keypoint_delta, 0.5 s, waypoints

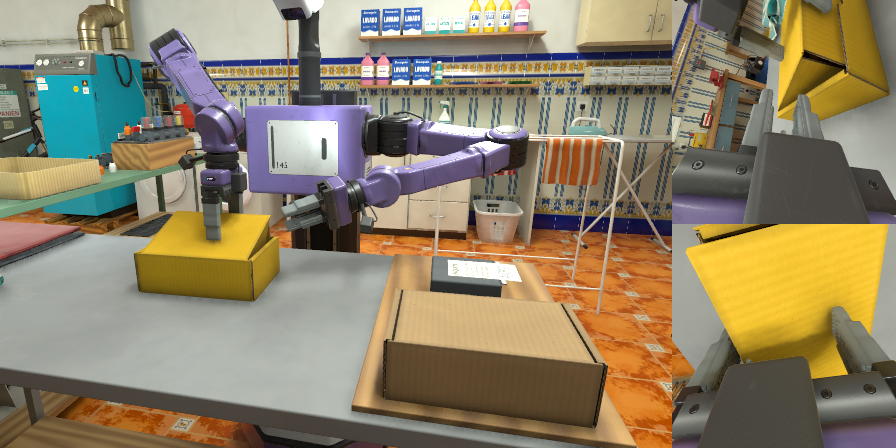R -228 254 883, -1 100 -3, -21 -3 -98, 94. L -93 231 872, -92 25 -30, 15 93 35, 24. Base. Camera 1166, 0 27 96, 100 0 0

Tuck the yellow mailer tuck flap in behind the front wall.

R497506493504491517504508517 L530491487501507507497507509 B500500500
